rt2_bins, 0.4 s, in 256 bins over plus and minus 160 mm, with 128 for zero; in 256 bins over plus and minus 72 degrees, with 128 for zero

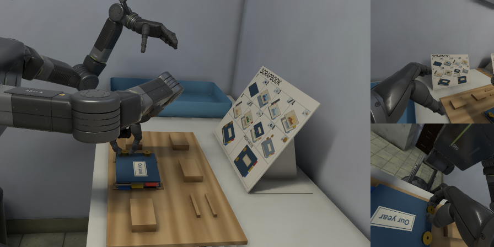R 433 -83 48, 0 1 -100, -98 21 0, 18, tips 15 30 124, 24 63 125, 6 64 125, -10 41 65, -21 39 59. L 548 283 292, 21 -72 -65, -96 -3 -28, 96, tips 15 12 123, 21 -106 124, 4 -106 125, -13 -107 122, -28 -104 102. Base. Camera 405 -1064 521, 18 92 -36, 98 -16 10

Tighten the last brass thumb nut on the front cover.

0 127 128 128 128 128 65 249 128 130 128 128 126 127 128 127 128 128 128 126 129 128 126 128 128 128 128 128 128 0 128 128 128 128 128 128 128 128 128 128 128 128 128 128 128 128 128 128
